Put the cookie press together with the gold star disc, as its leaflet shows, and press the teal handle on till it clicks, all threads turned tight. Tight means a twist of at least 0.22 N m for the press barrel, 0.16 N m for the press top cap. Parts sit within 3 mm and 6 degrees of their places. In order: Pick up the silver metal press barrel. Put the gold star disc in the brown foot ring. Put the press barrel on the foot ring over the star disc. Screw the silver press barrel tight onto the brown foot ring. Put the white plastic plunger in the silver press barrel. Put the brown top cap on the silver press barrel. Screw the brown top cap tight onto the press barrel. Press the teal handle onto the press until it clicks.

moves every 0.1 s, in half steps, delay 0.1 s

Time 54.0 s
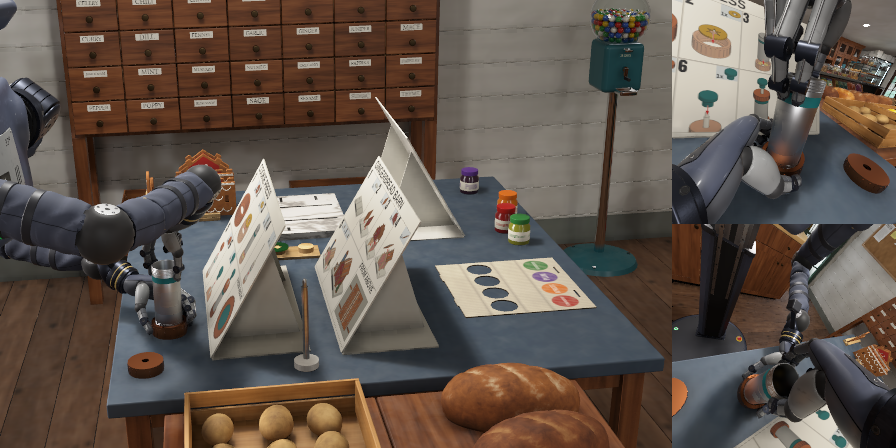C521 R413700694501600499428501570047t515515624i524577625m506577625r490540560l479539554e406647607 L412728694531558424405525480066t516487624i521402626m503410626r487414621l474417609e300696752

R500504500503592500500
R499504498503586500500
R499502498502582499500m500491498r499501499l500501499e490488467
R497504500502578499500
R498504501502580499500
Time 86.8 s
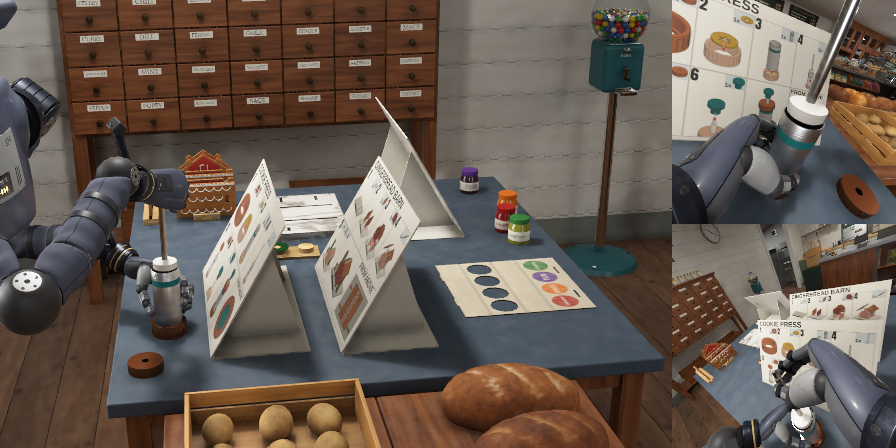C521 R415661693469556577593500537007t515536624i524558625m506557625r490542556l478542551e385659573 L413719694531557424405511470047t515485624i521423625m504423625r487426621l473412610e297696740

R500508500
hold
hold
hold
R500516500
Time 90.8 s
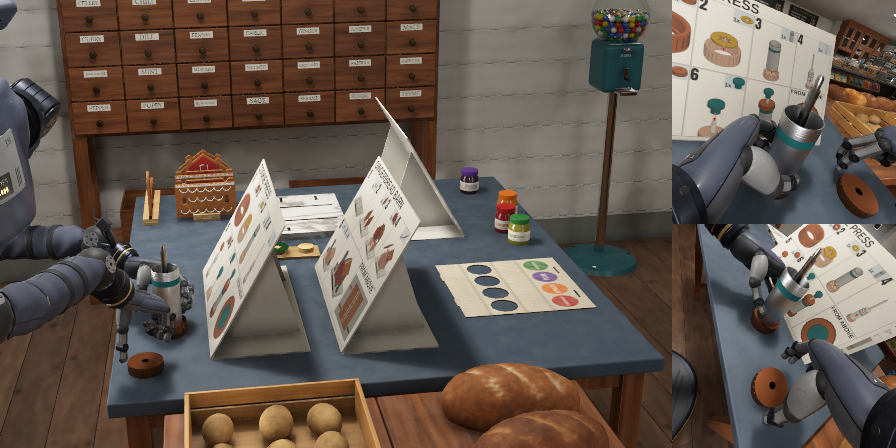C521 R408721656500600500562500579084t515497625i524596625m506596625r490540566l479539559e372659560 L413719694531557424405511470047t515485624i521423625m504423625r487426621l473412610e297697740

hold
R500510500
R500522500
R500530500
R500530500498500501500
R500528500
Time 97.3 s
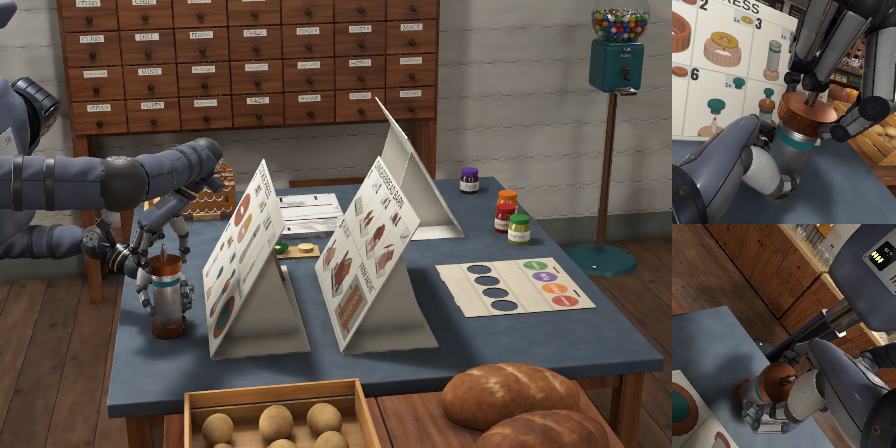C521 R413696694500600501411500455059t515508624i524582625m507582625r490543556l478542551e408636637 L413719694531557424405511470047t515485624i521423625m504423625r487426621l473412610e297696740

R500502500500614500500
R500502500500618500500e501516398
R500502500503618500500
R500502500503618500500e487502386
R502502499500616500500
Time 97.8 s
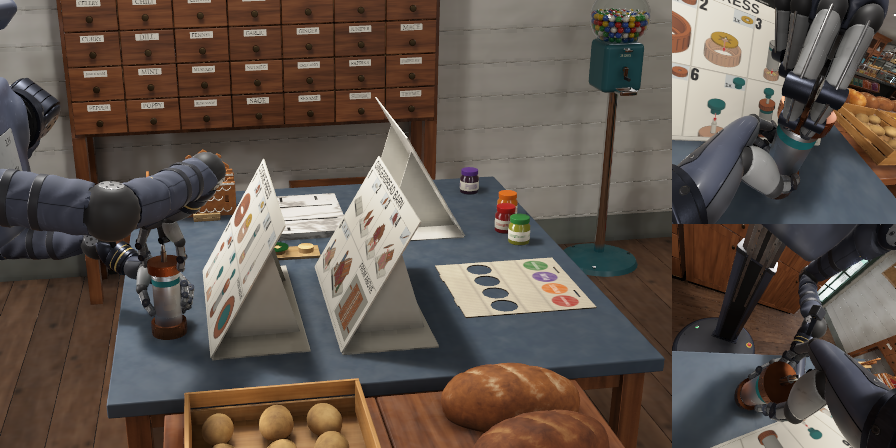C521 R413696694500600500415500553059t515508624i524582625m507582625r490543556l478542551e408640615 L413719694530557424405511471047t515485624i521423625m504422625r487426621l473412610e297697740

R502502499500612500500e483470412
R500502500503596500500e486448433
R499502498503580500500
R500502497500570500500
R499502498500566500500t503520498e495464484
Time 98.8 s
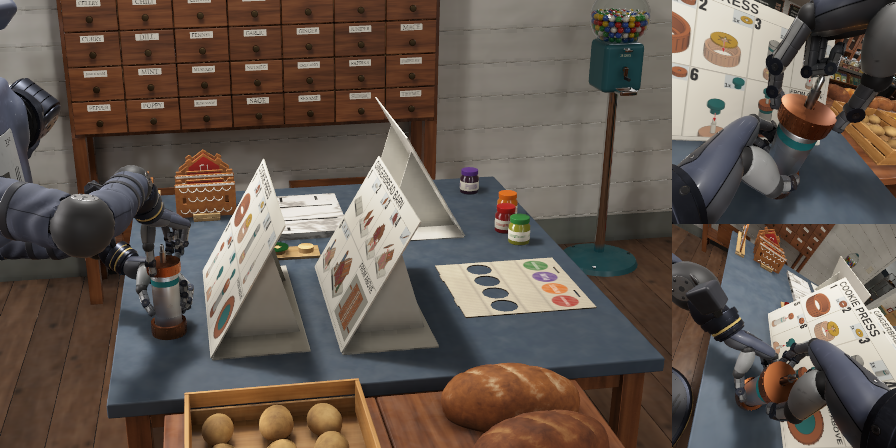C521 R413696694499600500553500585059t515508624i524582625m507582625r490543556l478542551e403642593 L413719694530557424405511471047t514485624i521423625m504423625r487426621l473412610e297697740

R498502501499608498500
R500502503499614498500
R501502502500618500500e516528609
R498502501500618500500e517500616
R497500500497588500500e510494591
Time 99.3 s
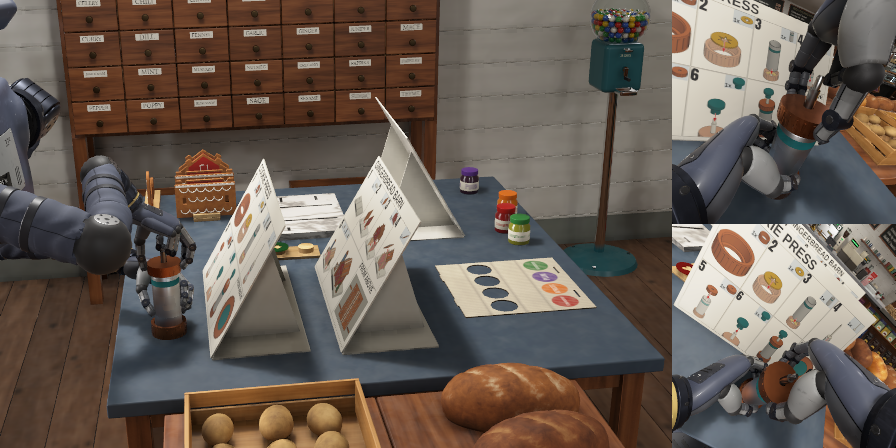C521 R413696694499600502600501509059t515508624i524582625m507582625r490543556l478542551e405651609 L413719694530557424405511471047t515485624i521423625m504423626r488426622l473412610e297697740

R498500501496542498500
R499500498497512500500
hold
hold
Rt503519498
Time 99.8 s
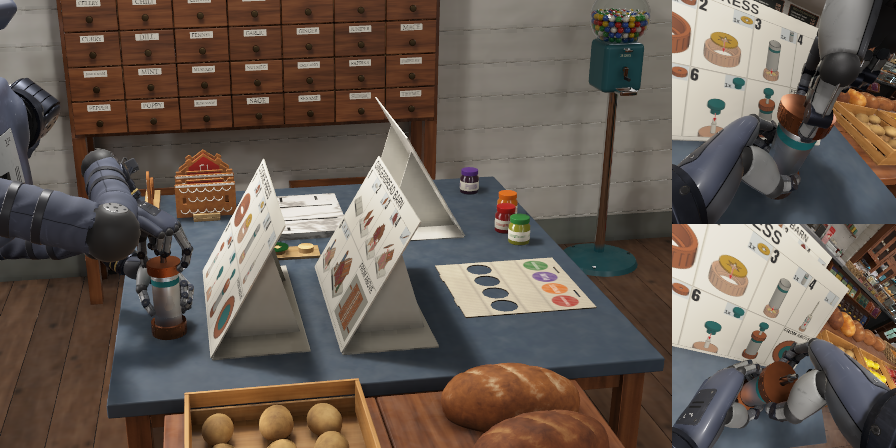C521 R413696694500600501598500479059t515508624i524582625m507582625r490543556l478542551e406651621 L413719694531557424405511471047t515485624i521423625m504423626r488426622l473412610e297697740

Rt501509500i499495500m500495500
R498498501t499500500i500501500m500501500
R500496500t499498500i500502500m500502500
Rt500497500i500503500m500503500
Rt500496500i500503500m500503500
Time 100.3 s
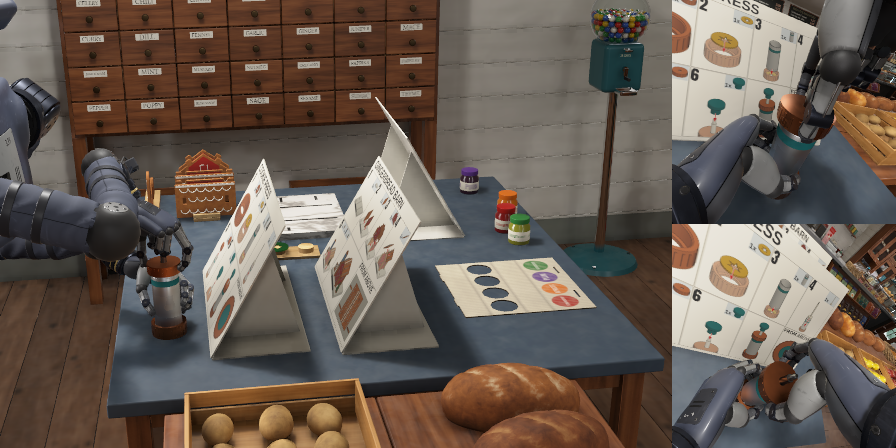C521 R413696694500600500598500479064t515506624i524585625m507585625r490543556l478542551e407650621 L413719694531557424405511470047t515485624i521423625m504423626r488426622l473412610e297697740

R500498500500492500500t500493500i500508500m500508500r500499502l500499502
R500500500500452500500t500496500r500497504l501498503
R500500500500410500500m500505500r500498506l501498506e502460415
R499500496500388500500m500501500r500499504l500500504
R498500497500382500500r500500502l500500503e486456394
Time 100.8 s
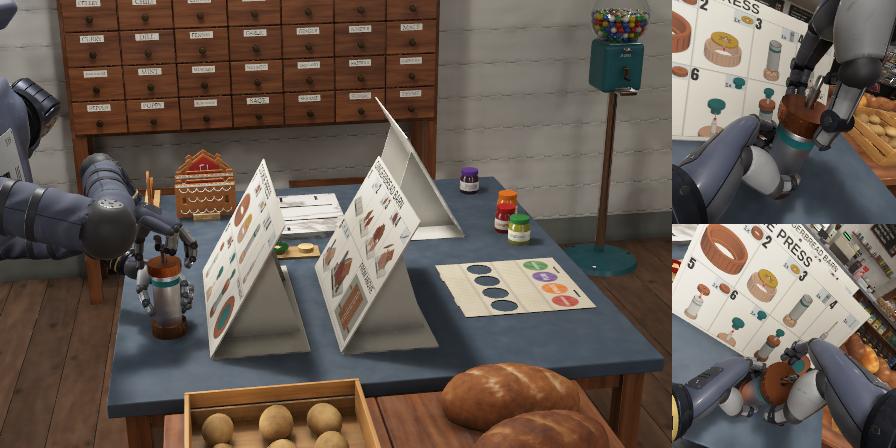C521 R413695695500600500597500523077t515501624i524592625m507593625r490540561l479540555e407646612 L413719694531557424405511470047t515485624i521423625m504423626r488426622l473412610e297697740

R499500498501386502500r500500502l500500502
R499498498501390502500r500499503e485446435
R500498500501404502500r500500502l500500502e492440461
R502498499503420500500r500500502l500500501
R503498500503430500500
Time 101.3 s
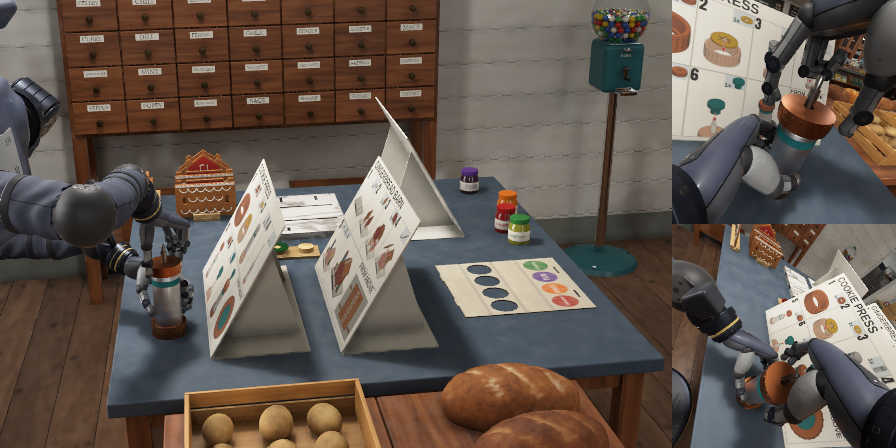C521 R413696694500600499537501593077t515501624i524593625m507592625r490540564l478540559e404633593 L413719694531557424405511470047t515485624i521423625m504423626r488426622l473412610e297696740

R503498500503432500500l501499501
R501498502501432502500r500500501e502532509
R501500502501430502500e501574517
R500500500500428500500e499588528
R500500500500414500500
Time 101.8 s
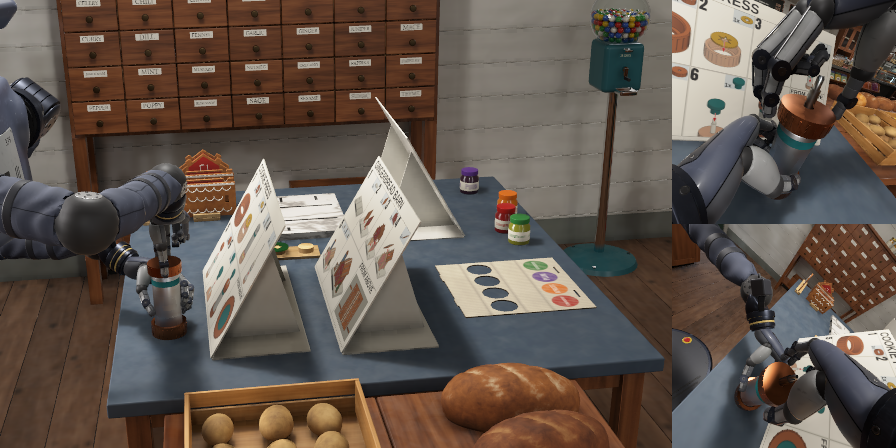C521 R413695694500600500468500595077t515501624i524593625m507592625r490540566l479539560e404641596 L413719694531557424405511471047t515485624i521423625m504423626r488426622l473412610e297697740

R500500500500398500500
R500500503500386500500
R500500503499382498500e518492608
R500500500499382498500e515472610
R502500499499384498500
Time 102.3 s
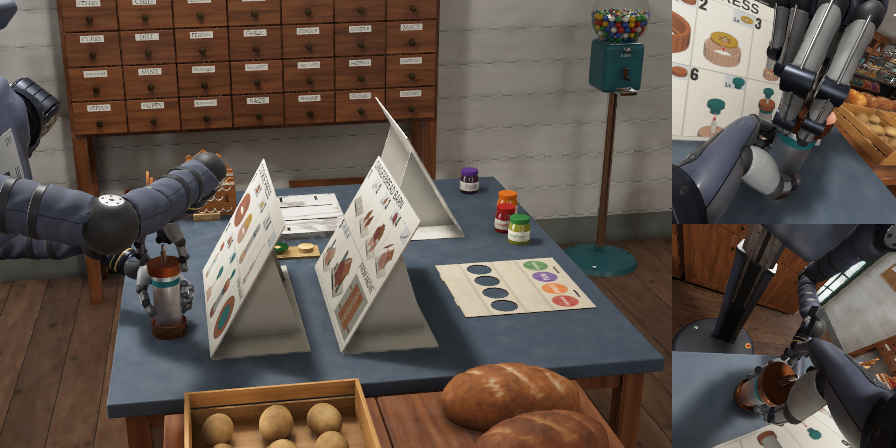C521 R413695694499600501403499524077t515501624i524593625m507592625r490540566l479539560e408643620 L413719694531557424405511470047t515485624i521423625m504423626r488426622l473412610e297697739

R502500499499384498500e500470601
R500500500498388497500
R503498500498424497500
R502500499
hold
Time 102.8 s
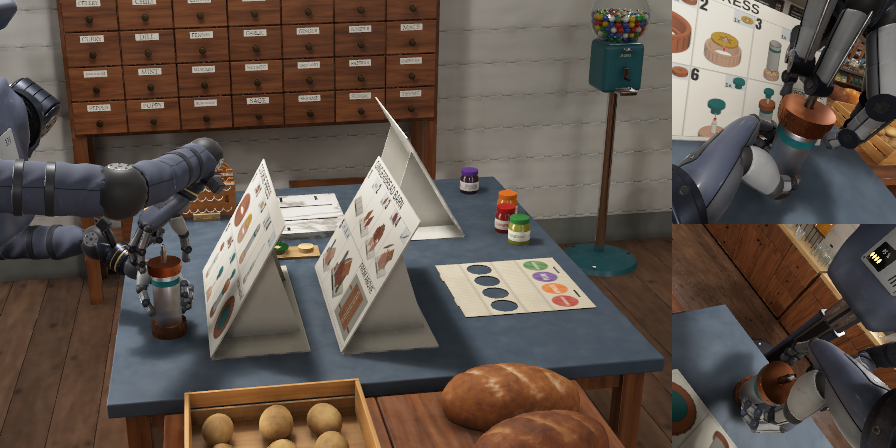C521 R413695695499600501413500450077t515501624i524593625m507592625r490540566l479539560e408639637 L413719694531557424405511470047t515485624i521423625m504423626r488426622l473412610e297697739

hold
R502500499499500498500
hold
Rt500505500i499495500m500495500
R502502499 Lr500504499
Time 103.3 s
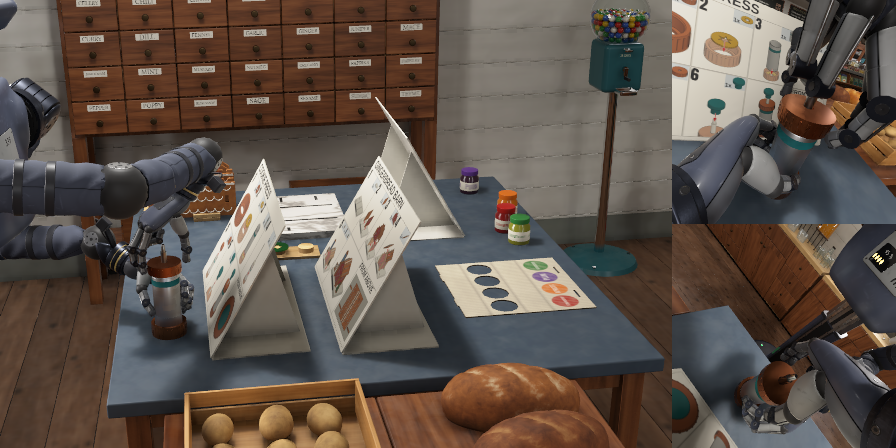C521 R413695694500600501413500450077t515501624i524592625m507592625r490540566l479539560e407639638 L413719694531557424405511470047t515485624i521423625m504423626r488426622l473412610e297697740

R500502497t500505500i500495500m500495500
Rt500505500i500495500m500495500
R500502500i500495500m500495500
Rt500504500i500495500m500495500
Rt499500500i500499500m500499500
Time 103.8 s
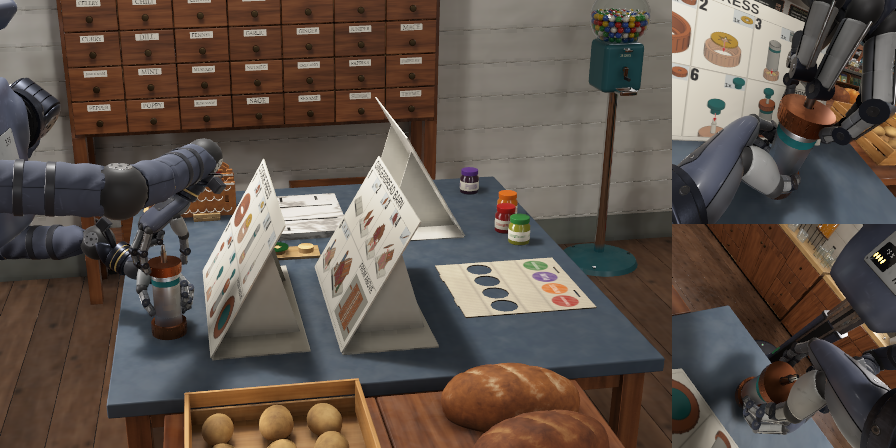C521 R413696694500600501413500450062t515508624i524585625m506585625r490540566l479539560e407639638 L413719694531557424405511470047t515485624i521423625m504423626r487427621l473412610e297697740

Rt500507500i500497500m500497500r500500499l500500499
R500500500500522500500t500514499i499494500m500494499r500500497l500500497
R500502500500566500500t501520498i499491499m500491498e504508454
R499504498500602500500m499490498r500500497
R499502498500614500500t502520498i499489499m499489498r500500497l501501497
R499502498503618500500e497522391
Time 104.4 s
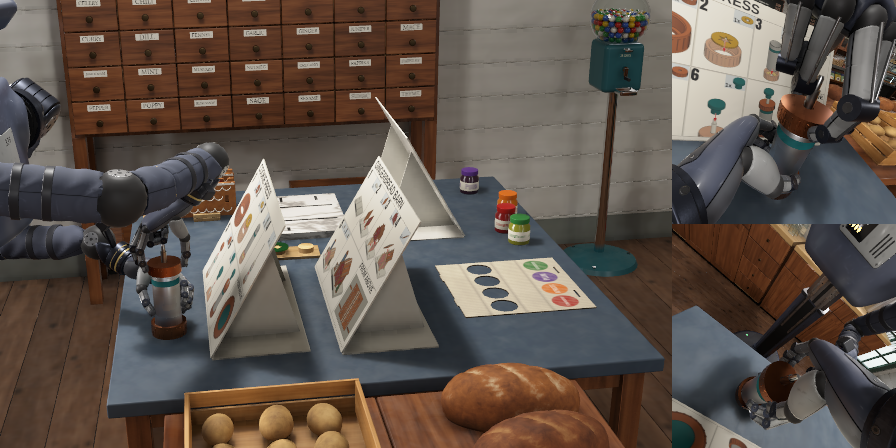C521 R413696694500600500401500490059t515510624i524583625m507584625r490540563l479539557e408641629 L413719694530557424405511471047t515485624i521423625m504423626r487427621l473412610e297697740

R498502501503618500500r500500497
R498502501503616500500r500500497l500500498e485504393
R500502500503614500500
R500502500503608500500t501520498r500501498l500500498e483470417
R499502498503592500500
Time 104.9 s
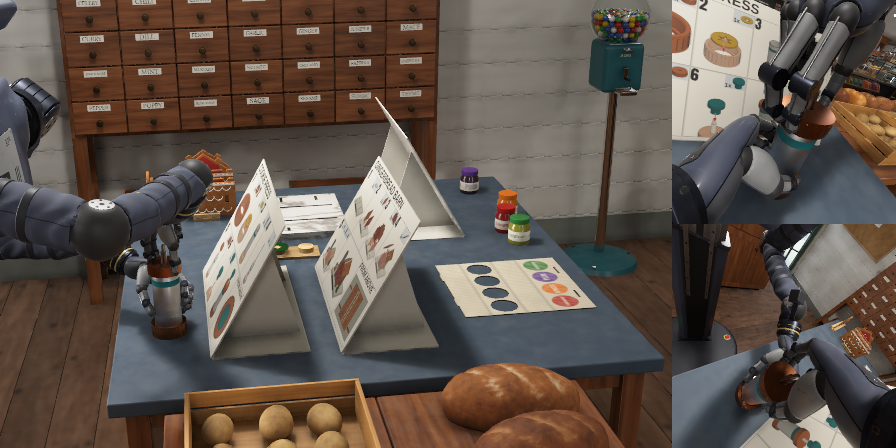C521 R413696694500600500443501582059t516510624i524583625m506584625r491540559l479540553e406643602 L413719694530557424405511471047t515485624i521423625m504423626r487427621l473412610e297697740

R499502498501578502500
R498502501501574502500r499501499l500501499
R500502500500574500500e494496482
R499502498500576500500
R499504498500578500500m500490499r500501499l500501499
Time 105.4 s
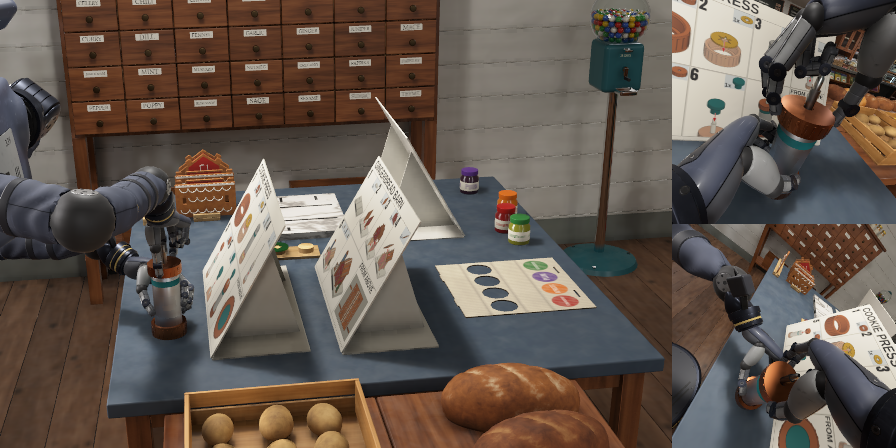C521 R413696694500600500521500598059t515510624i524583625m506584625r490541557l479541552e403637591 L413719694530557424405511471047t515485624i521423625m504423626r487427621l473412610e297697740

R500504500500586500500
R500502500500598500500
R500502500500608500500
R501502502500614500500
R501502502499616498500
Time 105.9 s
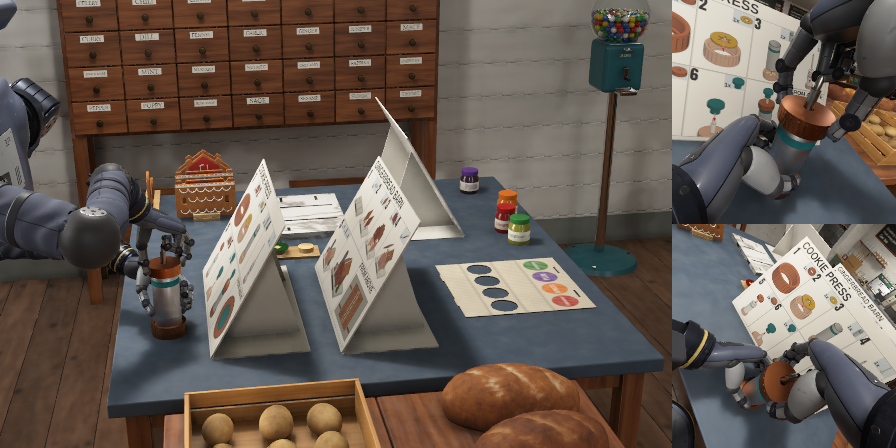C521 R413696694499600501588500547059t515510624i524583625m506584625r490542556l478542551e405648604 L413719694531557424405511471047t515485624i521423625m504423626r487427621l473412610e297697740

R498502501497616500500e508532615
R497502500497584500500
R497500500497538500500
R499500498497510500500
hold
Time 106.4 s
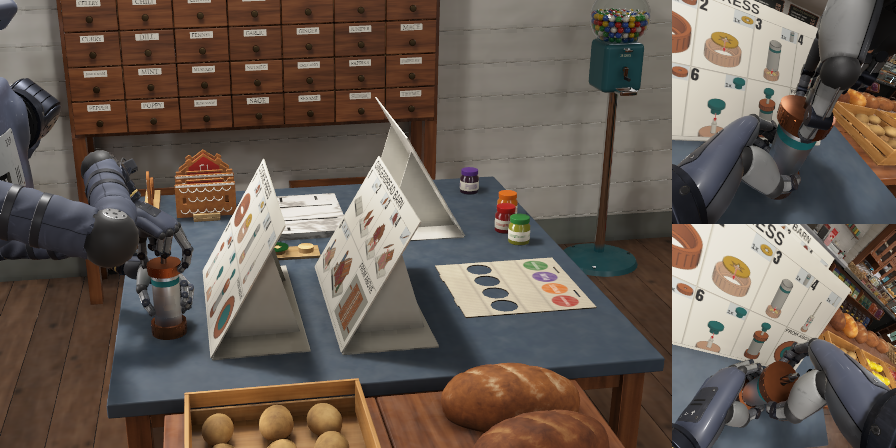C521 R413696694500600501598500480059t515510624i524583625m506584625r490542556l478542551e406653620 L413719694531557424405511471047t515485624i521423625m504423626r487427621l473412610e297697739

hold
Rt501518498i499491499r500501499 Lt500478496i500511499m500508498
R500498500t501508500i500496500m500496500
R499496498t500499500i500501500m500501500r500499500
Rt500498500i500502500m500502500r500499501
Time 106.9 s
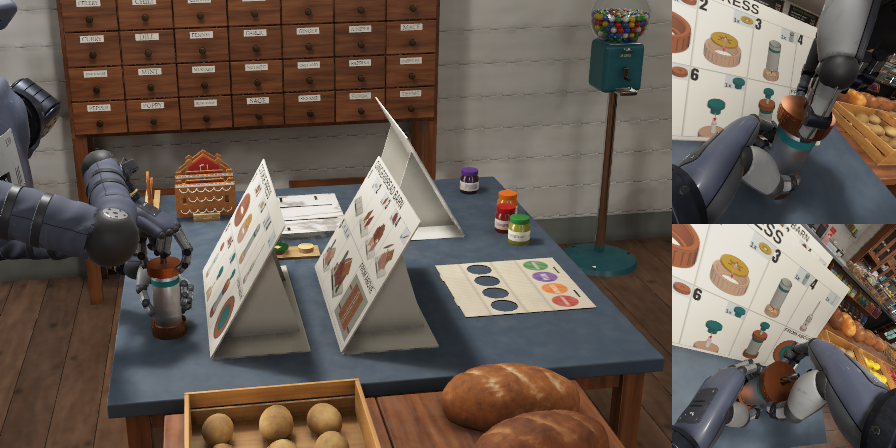C521 R413696694500600500598500480059t515509624i524583625m506584625r490543556l478542551e406653621 L413719694531557424405512471047t515485624i521423625m504423626r487427621l473412610e297697740

Rt500497500i500503500m500503500
R500498500500492500500t500496500i500503500m500503500
R500500500500452500500t500493500i500508500m500507500r500499502l500499501e504474456
R502500499500410500500t500495500i500506500m500505500r500499506l501498505
R500500497500388500500l500499504e495454392
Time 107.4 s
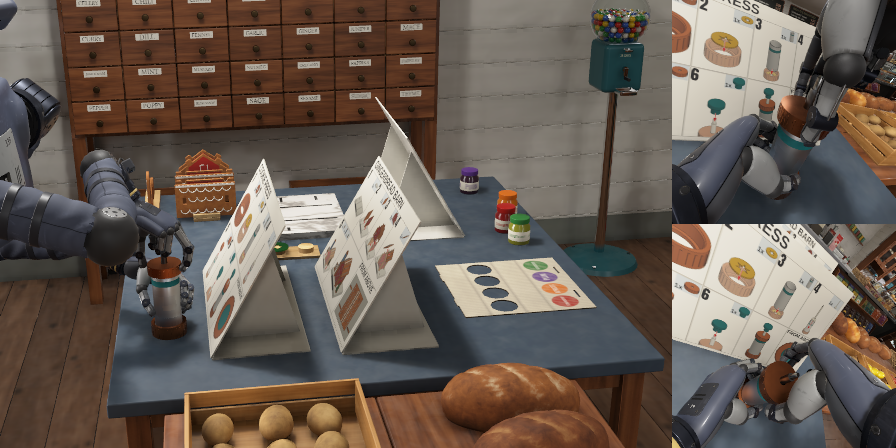C521 R413696694500600500600500493070t515504625i524589625m506589626r490541557l478541551e406651617 L413719694531557424405511470047t515485624i521423626m504423625r487427621l473412610e297697739

R498500497500384500500l500499503
R499500498500386500500r500500502l500500502
R498500501501390502500r500500502e487446434
R500498500501404502500l500500502e495434464
R502498499503418500500r500500502l500500502
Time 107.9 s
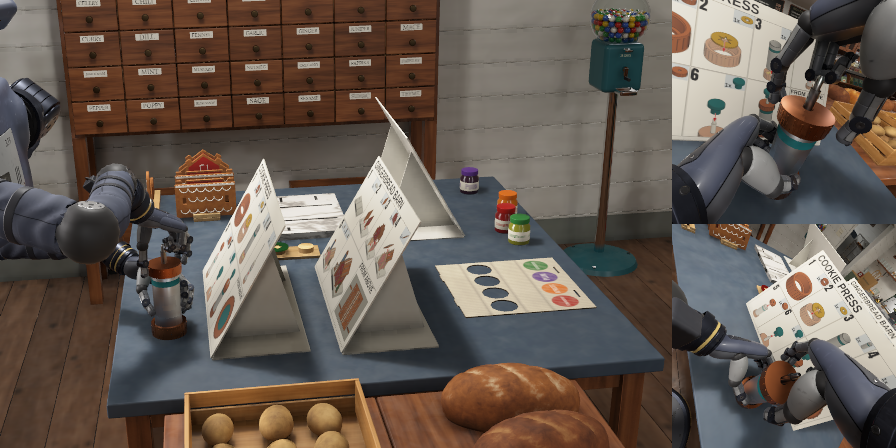C521 R413696694500600499550501586076t515501624i524592625m506592626r490540564l478540556e404635593 L413719694531557424405511470047t515485624i521423626m504423625r487427621l473412610e297696740

R502498499503426500500r500500502
R503498500501430502500l500500502
R501498502501430502500e503524510
R500500503501428502500e502562519
R500500500501424502500l501499501
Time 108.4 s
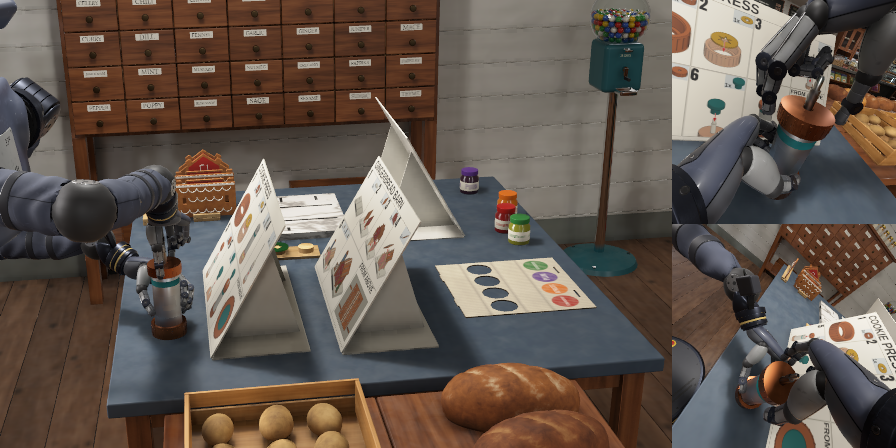C521 R413696694500600500492500600076t515501624i524592625m506592626r490540566l478540559e404633594 L413719694531557424405511470047t515485624i521423626m504423625r487427621l473412610e297697740

R502500499500410500500
R500500500500394500500
R500500503500386500500
R501500502499384498500e516494609
R500500500499382498500
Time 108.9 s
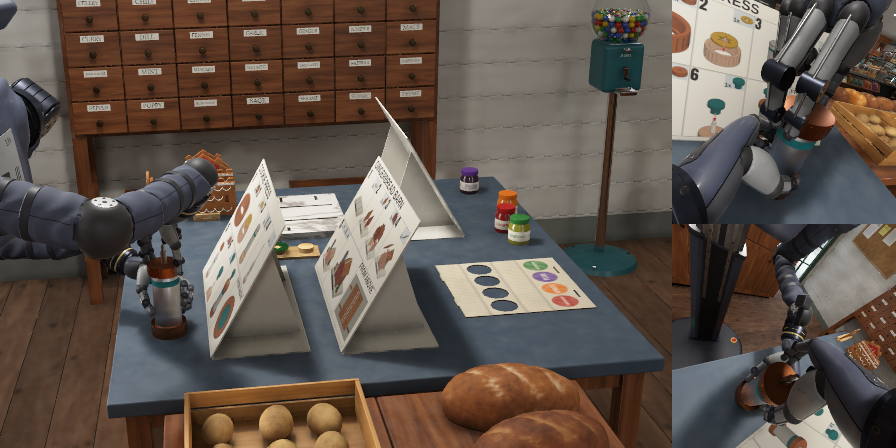C521 R413696694499600501413499550076t515501624i524592625m506592626r490540566l479539560e408643615 L413719694531557424405511470047t515485624i521423626m504423625r487427621l473412610e297697740

R500500500499382498500e505478610
R500500500499382498500
R502500499498394497500
R502500499496434498500
hold
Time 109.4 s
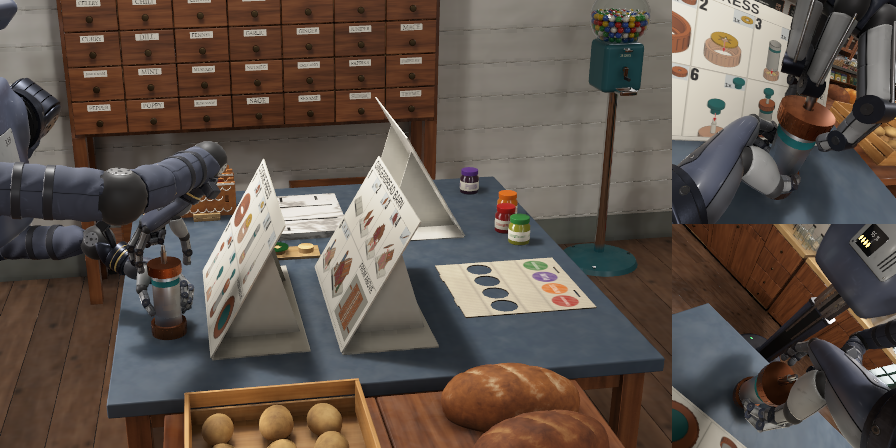C521 R413696694499600502409500459076t515501624i524592625m506592626r490540566l479539560e408640635 L413719694531557424405511470047t515485624i521423626m504423625r487427621l473412610e297697739

hold
Re501490502
hold
Rt500505500i500494500m500495500
R500502500
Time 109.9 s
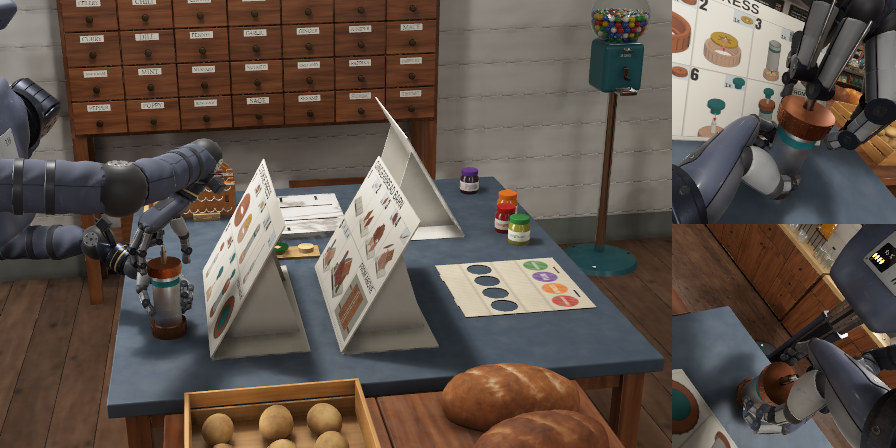C521 R413696694500600500413500450076t515501624i524592625m506592626r490540566l479539560e408638638 L413719694531557424405511470047t515485624i521423626m504423625r487427621l473412610e297697740

hold
R500502500t500504500i500495500m500495500
R500502500t500504500i500494500m500495500
Rt500504500m500495500
Rt499500500i500499500m500500499
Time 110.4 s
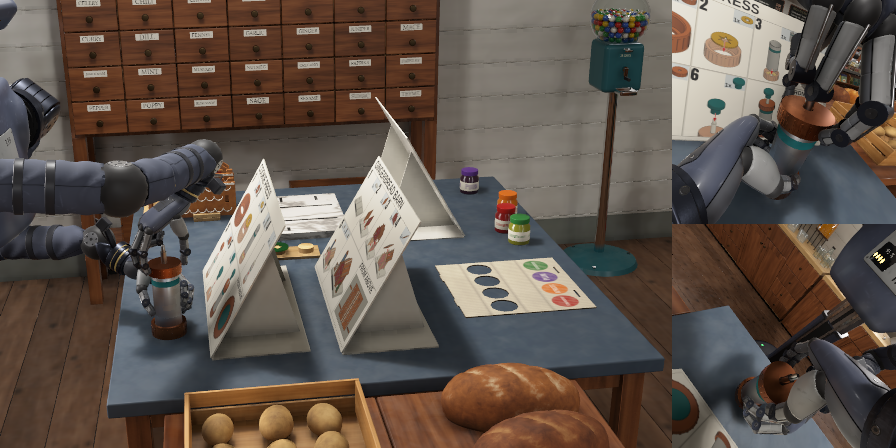C521 R413696694500600500413500450062t515508624i524584625m506584626r490540566l479539560e407638638 L413719694531557424405511470047t515485624i521423626m504423625r487427621l473412610e297697740

Rt500507500i499497500m500497499r500500499l500500499
R500502500500510500500t501515499i499493500m500493499r500500497l500500497
R500502500502552499500t501520498i499490499m500490498l501500497
R499502498502594499500r500500497e507520431
R500502497500614500500t501519498i499488499m500489498r500500497l501501497
R499502498501618502500e499518394
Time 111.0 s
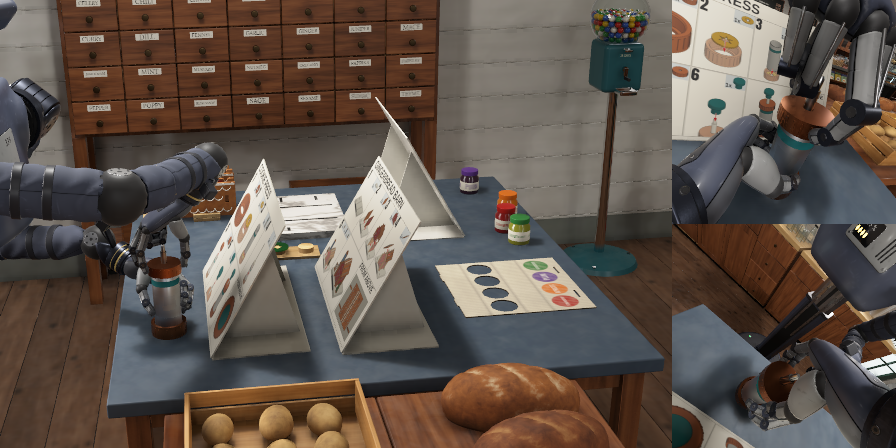C521 R413696694501600500400501494059t515509624i524583625m506584625r490540563l479539557e408642626 L413719694530557424405511471047t515485624i521423626m504423625r487427621l473412610e297696740

R499502498503618500500i499489500r500500497
R499502498502616499500t502520498m500490499r500500497l500500498e486506387
R500502500500616500500
R500502500501612502500t503520498r499501497l500500498e483476412
R499502498503596500500e487456434
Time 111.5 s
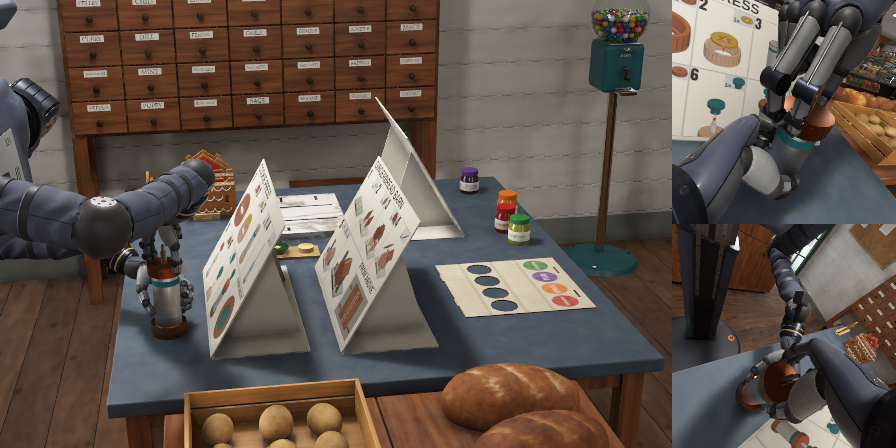C521 R413696694500600499438501578059t514509624i524583626m506584625r491540559l479540553e406643604 L413719694530557424405511471047t515485624i521423626m504423626r487427621l473412610e297697740

R499502498502580499500
R499504498502572499500r500501499l500501499
R497504500500570500500e494484479
R499504498500572500500e494514489
R499504498500574500500r500501499l500501499
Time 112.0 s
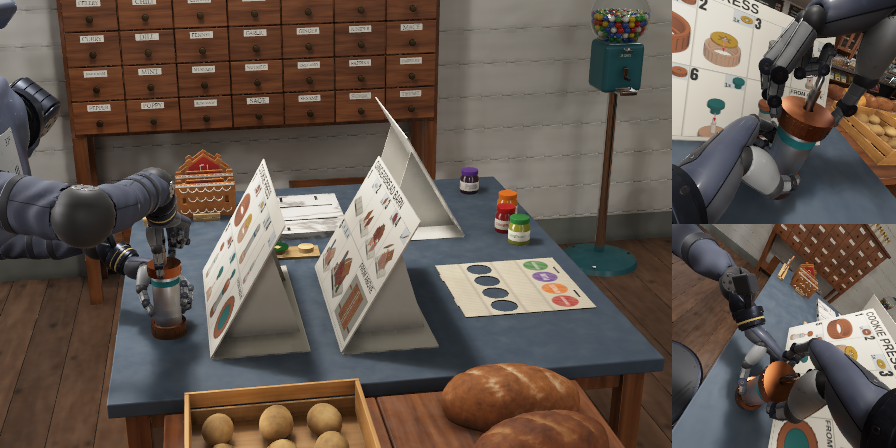C521 R413697694499600500515500599059t515509624i524583626m506583625r490542557l478541552e403635592 L413719694530557424405511471047t515485624i521423626m504423625r487427621l473412610e297697740

R499504498499580498500
R498504501499590498500
R498504501499602498500
R498502501500610500500 Lt502478496i499511498
R500502500500616500500e514542600
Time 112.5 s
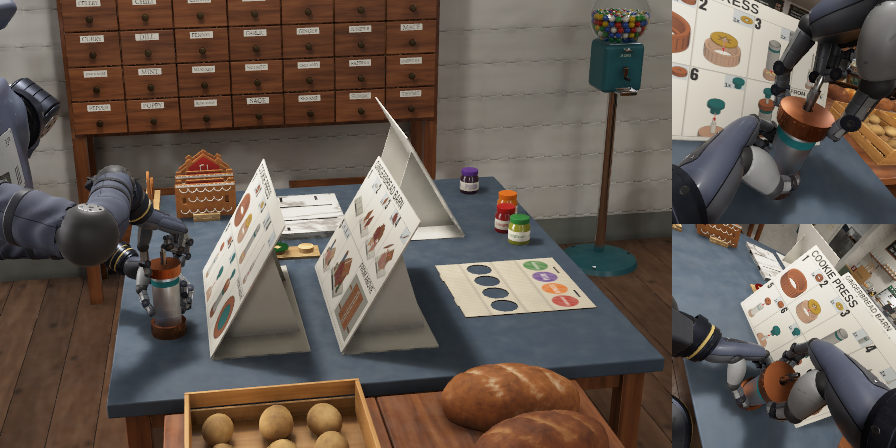C521 R413697694499600501583500556059t515509624i524583626m506584625r490542556l478542551e405646601 L413719694530557424405511471047t515485624i521423626m504423625r487427621l473412610e297697740

R500502500497618500500
R498502501497604500500
R497502502497560500500
R497502500497520500500
R499502498 L499500498501500502500
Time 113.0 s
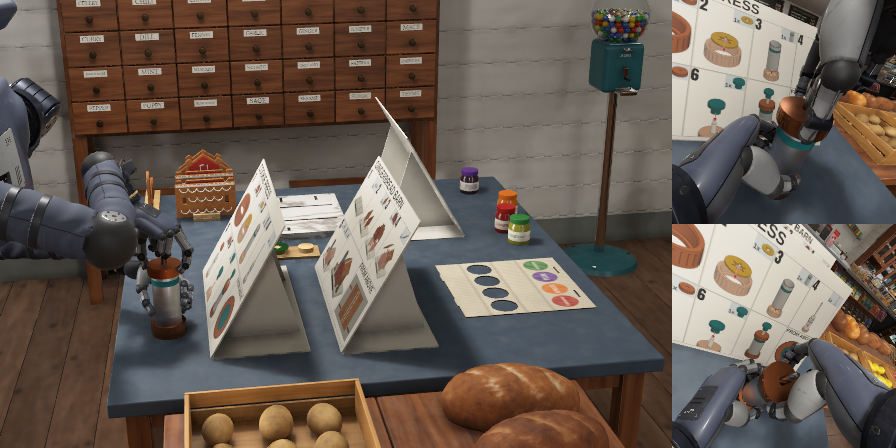C521 R413697694500600501598500480059t515509624i524583626m506584625r490542556l478542551e405654620 L413719694531557424405511471047t515485624i521423625m504423625r487427621l473412610e297697740

hold
L500500500
Rt502513499i499493499m500493499
R498498501t500503500i500498500m500498500
Rt500499500i500501500m500501500
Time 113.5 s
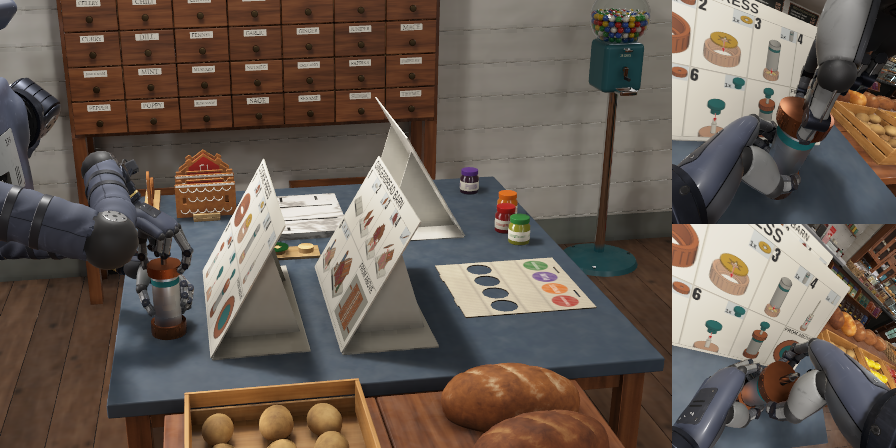C521 R413697694500600501598500479060t515509624i524583625m506584625r490542556l478542551e405654620 L413719694530558424405511471047t515485624i521423625m504423625r487427621l473412610e297697739

R500496500t500498500i500502500m500502500
Rt500497500i500503500m500503500
Rt500495500i500505500m500505500r500500501l500500501
R500500500500486500500t500494500i500507500m500507500r500500503l500499504e503488488
R500500500500444500500m500505500r500499503l500499503
R500500497500404500500i499503500r500498507l501498505e502456408
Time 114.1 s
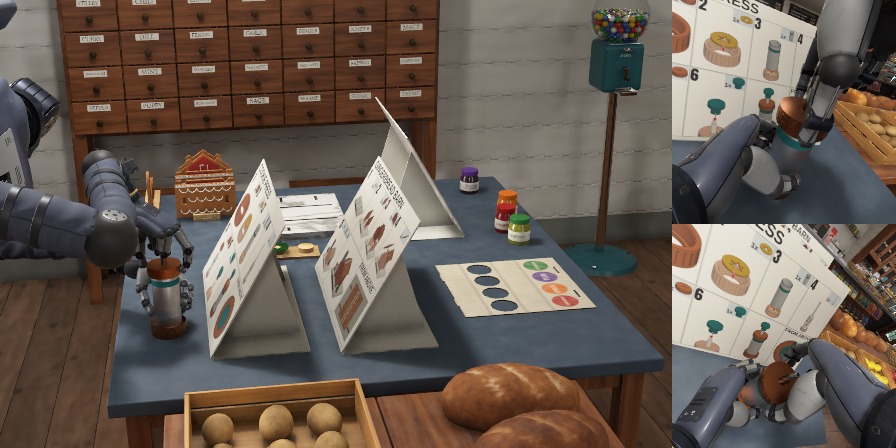C521 R413696694500600501599500483071t515503624i524589626m506590626r490542557l478541552e406653620 L413719694530558424405511471047t515485624i521423625m504423625r487427621l473412610e297697739

R499500496500386500500r500499504l500499503
R498500497500382500500l500500503
R499500498500386500500r500500502l500500502e484456414
R500498500501392502500r500499503e490436442 Lt500478496r500503500
R501498502503408500500
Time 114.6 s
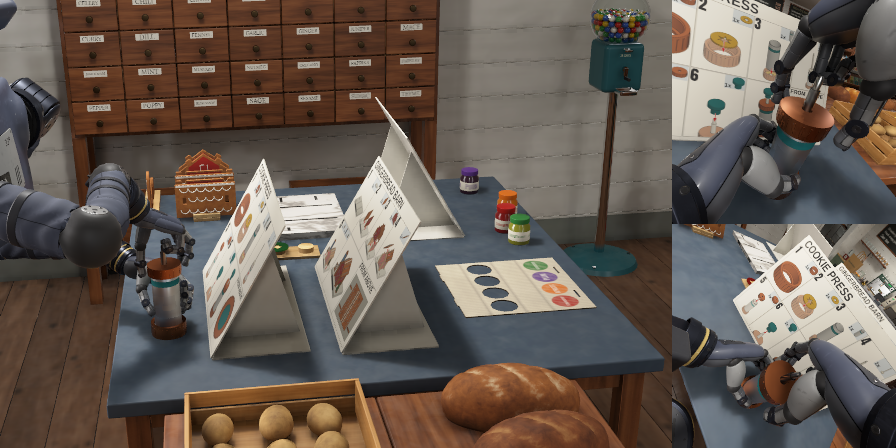C521 R413697694500600499562501578077t515501624i524592626m506592626r490541563l478540558e404638594 L413719694530558424405511471047t515485624i521423625m504423625r487427621l473412610e297697739

R503498500503422500500r500500502l501500501
R502498499503428500500
R503498500503430500500
R501498502501430502500l500499501e504526515
R501500502500428500500e504552525
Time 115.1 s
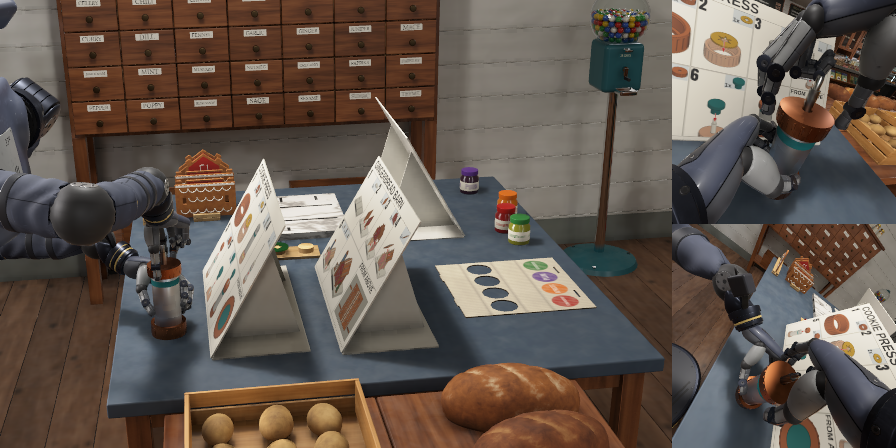C521 R413696694500600500503500600077t515501624i524592626m506592626r490540566l479540559e404632593 L413719694530558424405511471047t515485624i521423625m504423625r487427622l473412610e297696739

R500500500500420500500
R500500500500406500500
R501500502500392500500
R501500502500386500500
R501500502499382498500e515496610
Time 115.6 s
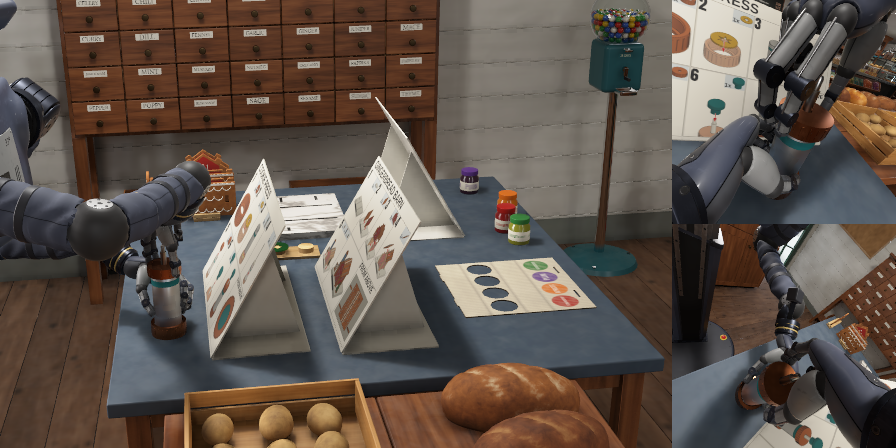C521 R413696694500600501430500572077t515501624i524592626m506592626r490540566l479539560e406643605 L413719694530558424405511471047t515485624i521423625m504423625r487427622l473412610e297696739

R500500500499382498500
R500500500497382500500e503476612
R500500500496382498500
R502500499498400497500
R502500499498444497500
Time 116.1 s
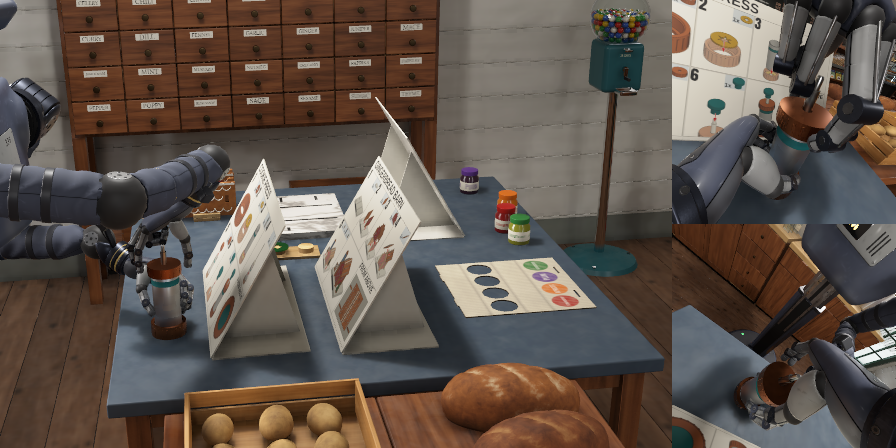C521 R413696694499600501404499473077t515501624i524592626m506592626r490540566l479539560e408640633 L413719694530558424405511471047t515485624i521423625m504423625r487427622l473412610e297697739

hold
hold
hold
hold
R500502500t500503500i500499500m500498500
R500502500t500505500i500496500m500495500
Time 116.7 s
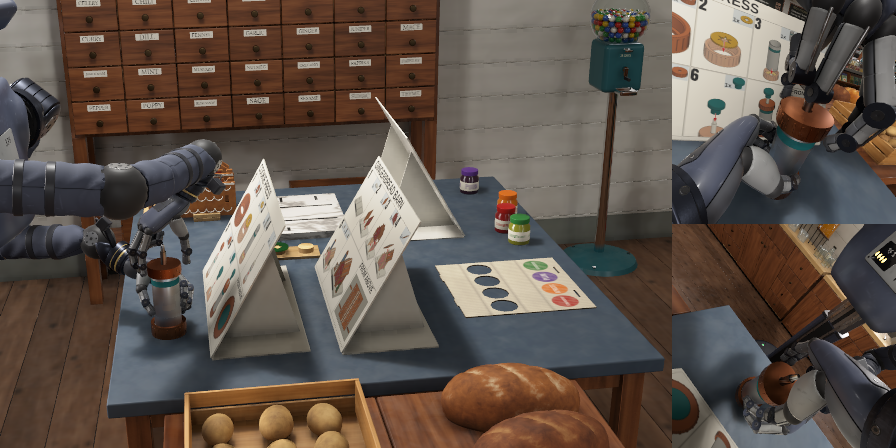C521 R413696694500600500413500450077t515501624i524592626m506592626r490540566l479539560e407639638 L413719694530558424405511471047t515485624i521423625m504423625r487427622l473412610e297697739

R500502500t500505500
R500502500t500505500i500496500m500495500
Rt500505500i500496500m500495500
Rt500505500i500496500m500495500
Rt500505500i500496500m500495500
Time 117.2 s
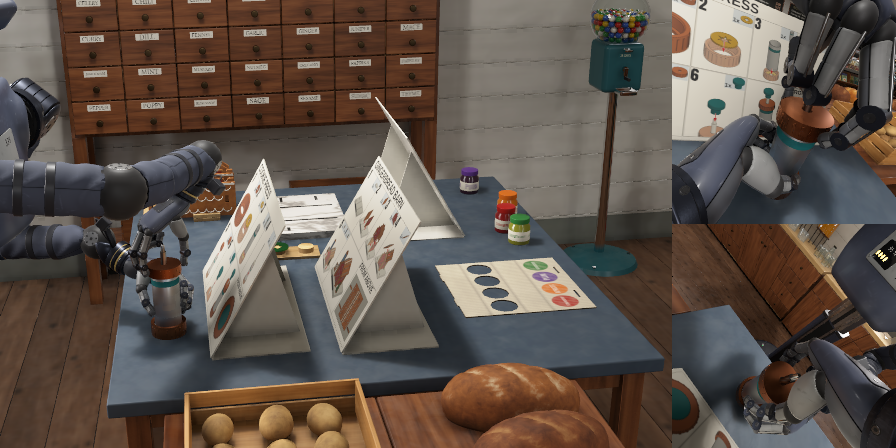C521 R413697694500600500413500450063t515508624i523586626m506585626r490540566l479539560e407639638 L413719694530558424405511471047t515485624i521423625m504423625r487427622l473412610e297697739

R500500500500508500500t500499500i500496500m500500499
R500502500500548500500t500503500i500500499m500498499e504504469
R500502500500590500500t500511500i500497500m500495499r500500498l500501498
R499502498501612502500t501519499i499494500m500491499r500500497l501500497e504518408
R499502498503618500500t502520498i499491500m500490499l501501497
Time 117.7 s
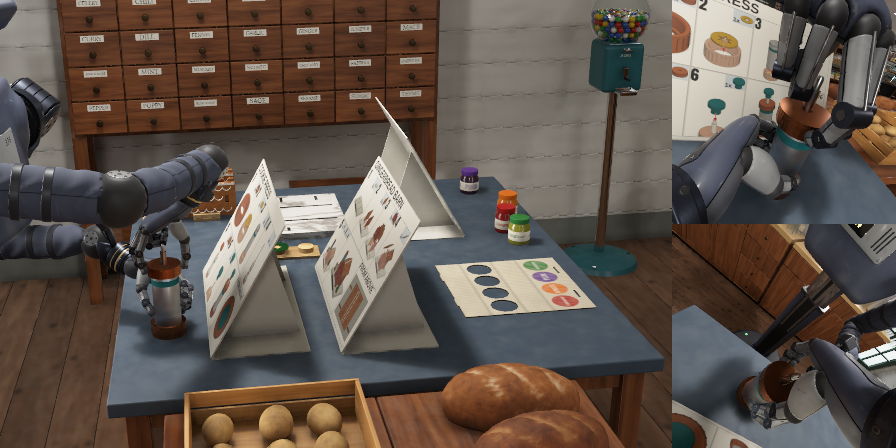C521 R413697694501600500400501491061t515509624i524585625m506584625r490540565l478539559e408641632 L413719694530558424405511471047t515485624i521423625m504423625r487427622l473412610e297697739

R497500500503618500500t502520498i499491500m500489499r500500497l501501497e493516387 Lt500478496r501504499
R497502500501618502500r500500497
R497502500501616502500l500500498e482496395
R497502500503612500500r500500497l500500498
R497502500503598500500e486460430
